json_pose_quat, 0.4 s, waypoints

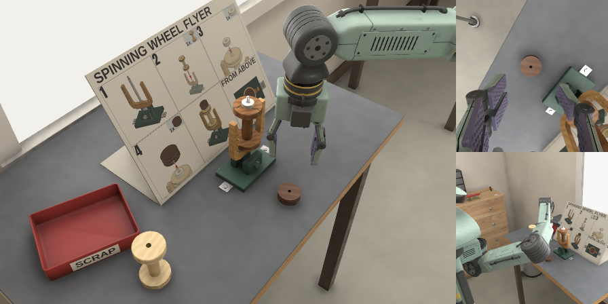R 651 -62 143, 1 0 -100, 88 47 1, 66. Base. Camera 409 510 763, 40 -58 -72, -83 -56 -1
{"arm": {"position": [0.651, -0.062, 0.143], "rotation": [0.003, 0.515, 0.857, 0.001], "gripper": 0.066}, "base": [0.000, 0.000, 0.000]}

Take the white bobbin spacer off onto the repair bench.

{"arm": {"position": [0.673, -0.066, 0.230], "rotation": [0.002, 0.506, 0.863, -0.002], "gripper": 0.040}}
